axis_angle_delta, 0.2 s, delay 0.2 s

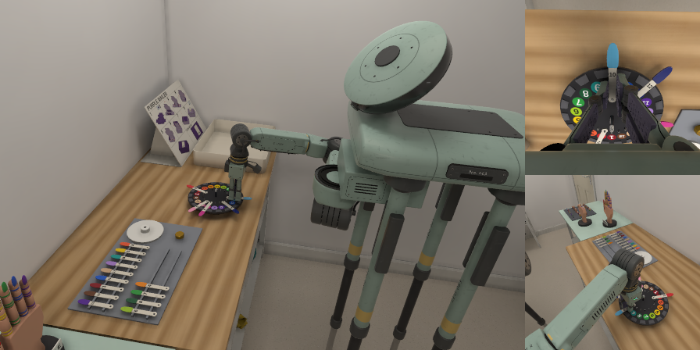R 554 -286 51, 4 0 -100, 2 100 0, 11. Base. Camera 358 928 853, 7 -86 -50, -99 -12 7

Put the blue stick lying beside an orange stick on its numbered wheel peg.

position: 0.0 0.0 0.0; gripper: 2.6
base: 0.0 0.0 0.0
